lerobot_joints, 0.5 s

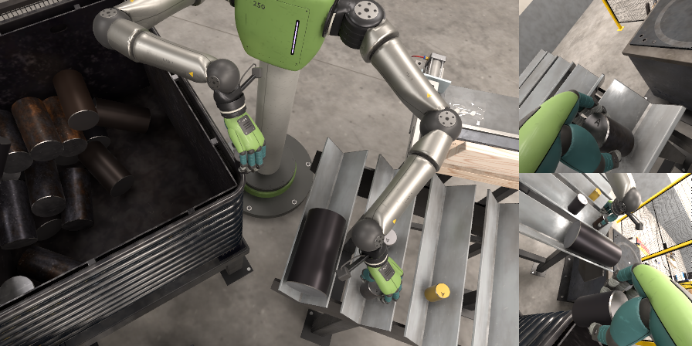R joints 98 20 -82 102 79 -67 13, 505 77 610, 20 -11 -97, 37 93 -3, 43, tips 15 20 124, 21 77 126, 4 78 126, -12 71 122, -27 73 109. L joints 84 55 -96 72 52 -78 92, 638 509 425, 0 0 -100, -39 -92 0, 43, tips 15 -20 124, 21 -78 125, 3 -77 125, -12 -71 122, -28 -88 110. Camera 936 250 1492, -41 -12 -90, -38 92 5
{"right_j1.pos": 97.5, "right_j2.pos": 19.9, "right_j3.pos": -81.8, "right_j4.pos": 101.8, "right_j5.pos": 78.8, "right_j6.pos": -67.3, "right_j7.pos": 13.0, "right_grip.pos": 44, "right_thumb_x.pos": 15.4, "right_thumb_y.pos": 19.9, "right_thumb_z.pos": 124.4, "right_index_x.pos": 21.1, "right_index_y.pos": 77.4, "right_index_z.pos": 125.5, "right_middle_x.pos": 3.8, "right_middle_y.pos": 77.6, "right_middle_z.pos": 125.8, "right_ring_x.pos": -12.3, "right_ring_y.pos": 70.8, "right_ring_z.pos": 121.8, "right_little_x.pos": -27.4, "right_little_y.pos": 72.8, "right_little_z.pos": 109.4, "left_j1.pos": 84.3, "left_j2.pos": 54.5, "left_j3.pos": -95.6, "left_j4.pos": 72.1, "left_j5.pos": 52.3, "left_j6.pos": -78.2, "left_j7.pos": 92.2, "left_grip.pos": 44, "left_thumb_x.pos": 14.9, "left_thumb_y.pos": -20.0, "left_thumb_z.pos": 124.1, "left_index_x.pos": 21.1, "left_index_y.pos": -77.8, "left_index_z.pos": 125.2, "left_middle_x.pos": 3.5, "left_middle_y.pos": -77.3, "left_middle_z.pos": 125.4, "left_ring_x.pos": -12.3, "left_ring_y.pos": -70.7, "left_ring_z.pos": 121.6, "left_little_x.pos": -27.5, "left_little_y.pos": -88.0, "left_little_z.pos": 109.6}

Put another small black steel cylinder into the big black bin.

{"right_j1.pos": 96.9, "right_j2.pos": 34.8, "right_j3.pos": -81.6, "right_j4.pos": 104.3, "right_j5.pos": 80.3, "right_j6.pos": -69.4, "right_j7.pos": 10.9, "right_grip.pos": 29, "right_thumb_x.pos": 15.8, "right_thumb_y.pos": 49.9, "right_thumb_z.pos": 115.4, "right_index_x.pos": 20.4, "right_index_y.pos": 58.7, "right_index_z.pos": 122.2, "right_middle_x.pos": 3.9, "right_middle_y.pos": 67.0, "right_middle_z.pos": 123.1, "right_ring_x.pos": -12.3, "right_ring_y.pos": 71.0, "right_ring_z.pos": 121.8, "right_little_x.pos": -27.3, "right_little_y.pos": 72.6, "right_little_z.pos": 109.4, "left_j1.pos": 84.3, "left_j2.pos": 54.6, "left_j3.pos": -95.6, "left_j4.pos": 72.2, "left_j5.pos": 52.4, "left_j6.pos": -78.2, "left_j7.pos": 92.2, "left_grip.pos": 29, "left_thumb_x.pos": 17.2, "left_thumb_y.pos": -47.7, "left_thumb_z.pos": 116.0, "left_index_x.pos": 20.3, "left_index_y.pos": -58.3, "left_index_z.pos": 121.3, "left_middle_x.pos": 4.0, "left_middle_y.pos": -66.3, "left_middle_z.pos": 123.0, "left_ring_x.pos": -12.3, "left_ring_y.pos": -70.6, "left_ring_z.pos": 121.7, "left_little_x.pos": -27.6, "left_little_y.pos": -89.1, "left_little_z.pos": 109.6}
